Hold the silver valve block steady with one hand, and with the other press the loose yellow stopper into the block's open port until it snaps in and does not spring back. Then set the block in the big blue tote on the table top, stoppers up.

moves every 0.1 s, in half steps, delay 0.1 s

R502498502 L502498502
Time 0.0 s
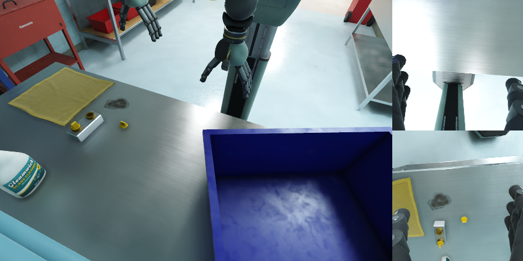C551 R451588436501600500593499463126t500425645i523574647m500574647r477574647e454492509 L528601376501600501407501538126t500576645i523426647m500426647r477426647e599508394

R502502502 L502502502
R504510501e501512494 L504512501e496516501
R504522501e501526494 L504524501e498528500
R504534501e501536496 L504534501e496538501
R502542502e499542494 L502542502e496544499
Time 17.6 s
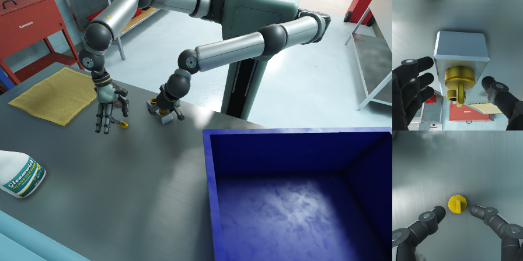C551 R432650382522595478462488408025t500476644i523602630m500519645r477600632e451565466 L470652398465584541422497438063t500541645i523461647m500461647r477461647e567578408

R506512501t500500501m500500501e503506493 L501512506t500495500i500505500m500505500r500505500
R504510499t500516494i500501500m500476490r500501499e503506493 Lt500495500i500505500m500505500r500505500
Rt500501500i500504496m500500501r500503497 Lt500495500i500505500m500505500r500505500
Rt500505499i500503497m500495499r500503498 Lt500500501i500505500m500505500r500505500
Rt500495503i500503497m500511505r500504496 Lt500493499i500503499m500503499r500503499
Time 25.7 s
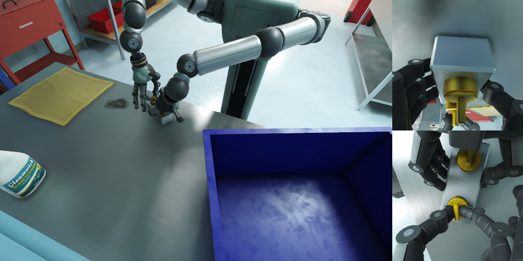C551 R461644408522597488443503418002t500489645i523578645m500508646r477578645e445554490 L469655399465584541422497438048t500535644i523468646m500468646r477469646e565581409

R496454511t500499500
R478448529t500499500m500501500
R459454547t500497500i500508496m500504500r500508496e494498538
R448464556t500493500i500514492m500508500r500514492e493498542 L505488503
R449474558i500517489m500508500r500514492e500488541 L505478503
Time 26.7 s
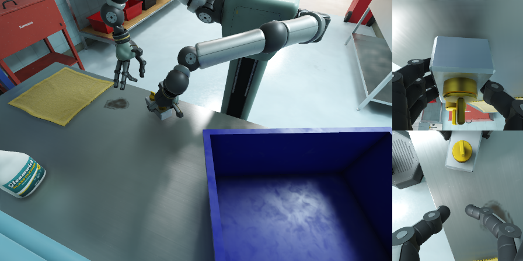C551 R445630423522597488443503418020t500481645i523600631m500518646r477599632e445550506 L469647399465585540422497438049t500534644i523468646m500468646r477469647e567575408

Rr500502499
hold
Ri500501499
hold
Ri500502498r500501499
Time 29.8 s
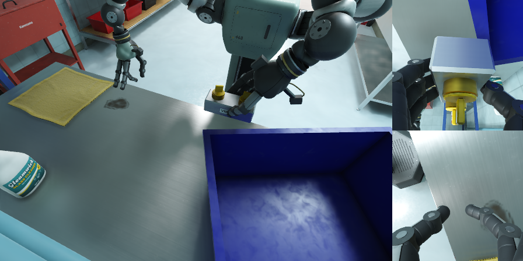C551 R445630423522597488443503418020t500481645i523601631m500518646r477601631e445550506 L532591340448584516467498406048t500534644i523468646m500468646r477468647e618543393

L591494426500484502500
L594494423498482500500
L593494425500482500500
L589494428500482500500
L579500437498484500500
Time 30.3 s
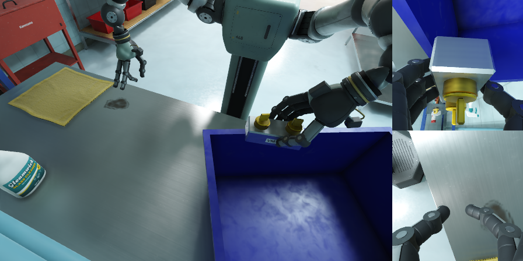C551 R445630423522597488443503418020t500481645i523601631m500518646r477601631e445550506 L556591318446584508483498402048t500534644i523468646m500468646r477468647e620545391

L567506447498484500500
L562518452500484500500e519530482
L556546456500482502500
L551574463498478502500
L534598479498478502500
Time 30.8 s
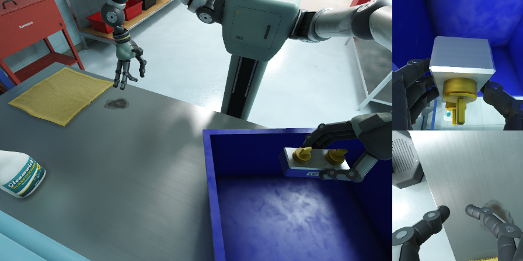C551 R445630424522597488443503418020t500481645i523601631m500518646r477601631e445550506 L574597301446584499498498400048t500534644i523468646m500468646r477468647e624553387

L515608493500480500500
L503612504500482500500
L500610508498482500500
R501498504 L502604508498484502500
L502600508498486502500
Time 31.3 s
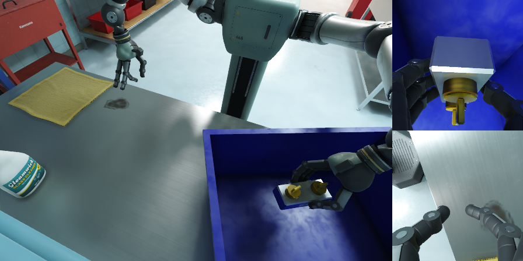C551 R445630423522597488443503418020t500481645i523601631m500518646r477601631e445550506 L578632297448584488519497402048t500534644i523468646m500468647r477468647e643567382

L501586506500490502500
L499568506
L497544505498498500500
L499526506
L501506506
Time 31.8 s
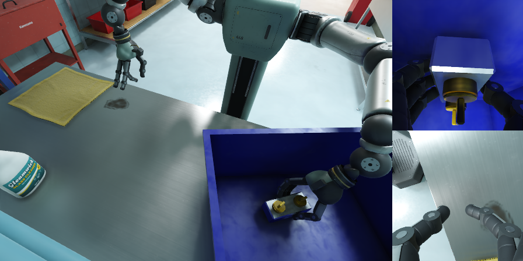C551 R445630423522597488443503418020t500481645i523601631m500518646r477601631e445550506 L578653298448584485525498403048t500534644i523468646m500468647r477468647e646577381

hold
hold
hold
L501500504t500470491i500516496m500516496r500516496
L501502504t500491498i500505499m500505499r500505499
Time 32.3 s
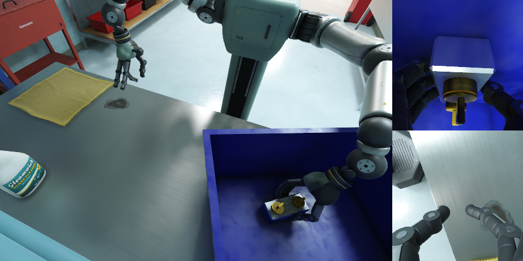C551 R445630423522597488443503418020t500481645i523601631m500518646r477601631e445550506 L578654298448584484525498403048t500534644i523468646m500468646r477469647e647578381

Lt500501500i500499500m500499500r500499500
L501500506
L501498504i500499500m500499500r500499500
L501494504t500499500i500499500m500499500r500499500
L501480504t500502500i500496500m500496500r500496500
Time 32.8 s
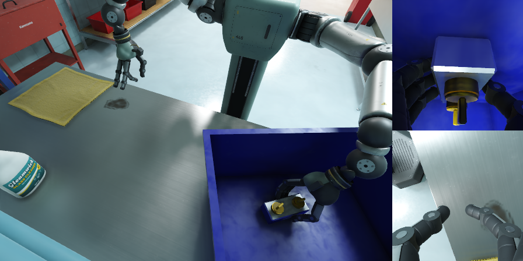C551 R445630424522597488443503418020t500481645i523601631m500518646r477601631e445550506 L578654298448584484525497403053t500538645i523467646m500467647r477467647e646578381

L503462504t500506500i500492500m500492500r500492500
L503438504t500511500i500490500m500489500r500489500
L503420504t500511500i500489500m500489500r500489500
L501400504t500507500i500493500
L501390504t500503500
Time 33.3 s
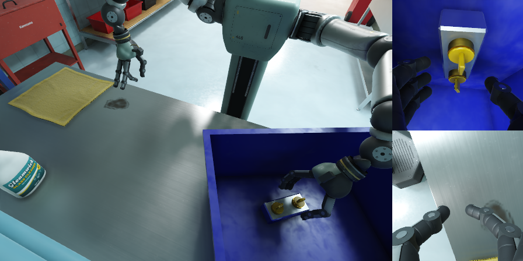C551 R445630424522597488443503418020t500481645i523601631m500518646r477601631e445550506 L578639298448584484525497403074t500547645i523456647m500455647r477456647e646572382

L503384504
L503384504
L501388504
L501400504
L501420504
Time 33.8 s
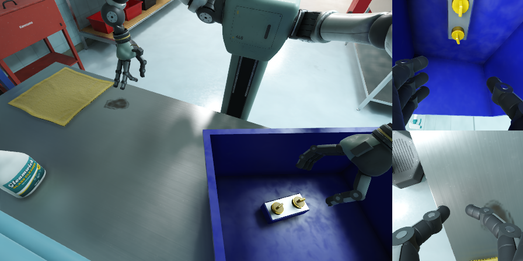C551 R445630424522597488443503418020t500481645i523601631m500518646r477601631e445550506 L578609298448584484525497403078t500549645i523454647m500453647r477453647e639557385

L501440504
L503466504
hold
hold
hold
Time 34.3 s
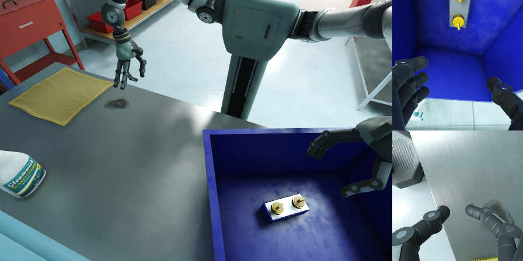C551 R445630424522597488443503418020t500481645i523601631m500518646r477601631e445550506 L578598298448584484525497403078t500549645i523454647m500453647r477453647e631551387

hold
hold
L501500504
L499502504
hold
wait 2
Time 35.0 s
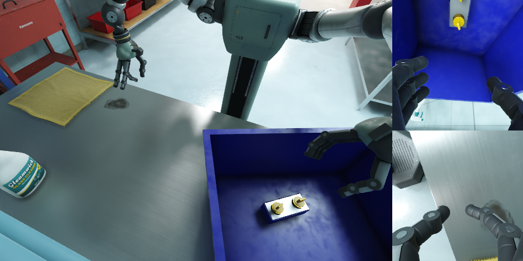C551 R445630424522597488443503418020t500481645i523601631m500518646r477601631e445550506 L578598298448584484525497403078t500549645i523454647m500453647r477453647e631551387

hold
hold
hold
hold
hold
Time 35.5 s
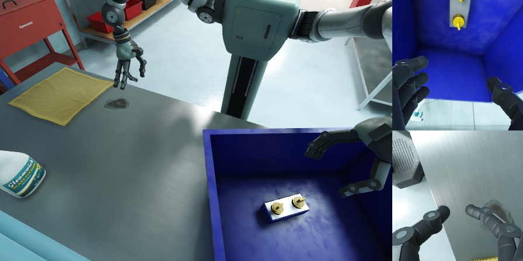C551 R445630424522597488443503418020t500481645i523601631m500518646r477601631e445550506 L578598298448584484525497403078t500549645i523454647m500453647r477453647e631551387

hold
hold
hold
hold
hold
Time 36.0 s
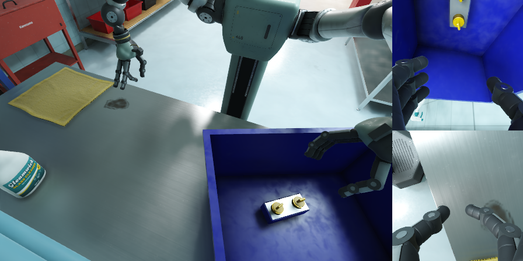C551 R445630424522597488443503418020t500481645i523601631m500518646r477601631e445550506 L578598298448584484525497403078t500549645i523454647m500453647r477453647e631551387

done
